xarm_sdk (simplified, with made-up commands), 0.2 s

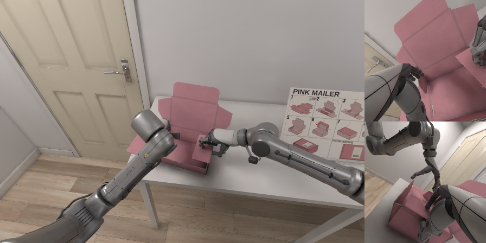R 592 -37 76, 10 36 -93, 23 90 37, 20, tips 16 26 122, 17 77 124, 7 47 80, -11 43 72. L 603 146 95, 4 -1 -100, -100 -4 -3, 104, tips 7 22 127, 25 -123 129, 7 -125 128, -12 -124 125. Base. Camera 138 10 644, 73 10 -67, 13 -99 0
right.set_servo_cartesian([592.0, -36.6, 75.6, 158.1, 0.1, 165.4])
right.set_gripper_position(163)
right.move_thumb(15.6, 25.7, 121.8)
right.move_index(17.0, 76.7, 123.8)
right.move_middle(6.7, 46.8, 79.8)
right.move_ring(-10.7, 43.2, 71.7)
left.set_servo_cartesian([603.4, 146.4, 95.5, -178.0, -0.6, -87.9])
left.set_gripper_position(850)
left.move_thumb(7.3, 22.4, 126.8)
left.move_index(24.7, -123.2, 128.7)
left.move_middle(6.8, -125.0, 127.7)
left.move_ring(-11.6, -124.3, 124.6)
base.move(0.0, 0.0, 0.0)

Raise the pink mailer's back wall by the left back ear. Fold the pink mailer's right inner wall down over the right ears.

right.set_servo_cartesian([592.2, -36.5, 75.1, 158.1, 0.1, 165.4])
right.set_gripper_position(162)
right.move_thumb(15.9, 25.7, 121.8)
right.move_index(16.6, 77.1, 124.1)
right.move_middle(6.7, 46.9, 79.3)
right.move_ring(-10.7, 43.2, 71.8)
left.set_servo_cartesian([606.4, 153.1, 88.5, -178.5, -0.6, -89.9])
left.move_thumb(6.3, 32.4, 119.3)
left.move_index(24.7, -133.8, 119.7)
left.move_middle(6.8, -134.9, 119.7)
left.move_ring(-11.5, -133.3, 117.1)
